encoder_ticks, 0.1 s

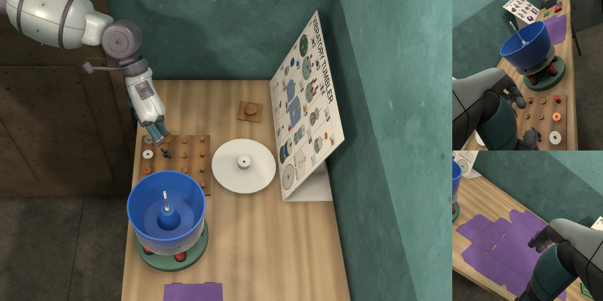R joints 54 42 -37 137 30 -105 55, 563 -149 207, 0 -1 -100, 100 0 0, 119, tips 21 -14 152, 30 130 154, 6 130 154. L joints 83 76 -77 94 116 -50 -59, 654 452 120, 4 -3 -100, -49 87 -5, 28, tips 24 -23 136, 25 -89 135, 9 -55 93. Torso joints 495. Base. Camera 756 -258 1098, 7 55 -83, 100 -8 3
2665,2522,1629,3612,2392,859,2671,119,21,-14,152,30,130,154,6,130,154,2998,2916,1175,3118,3368,1476,1381,28,24,-23,136,25,-89,135,9,-55,93,495,0,0,2048

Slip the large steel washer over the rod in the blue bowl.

2665,2522,1629,3611,2392,859,2671,119,21,-14,152,30,130,154,6,130,155,2957,2913,1181,3066,3411,1475,1291,22,24,-26,133,25,-86,135,9,-55,93,495,0,0,2048
